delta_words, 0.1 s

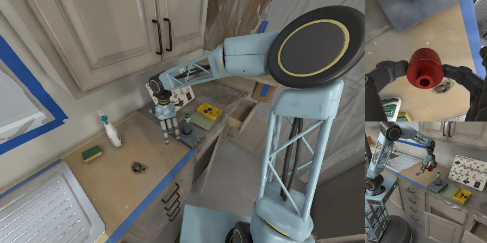R -90 553 524, 0 100 0, 38 0 -93, 48, tips 0 -38 163, 30 98 175, 0 33 160, -30 100 174. Base. Head 10 44. Camera 1640, 0 70 72, 100 0 0

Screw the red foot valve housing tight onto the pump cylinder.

R right 48 up 44 away 35 ccw 4 close 15t500511497i500497502m500486494r500499500 B500500500
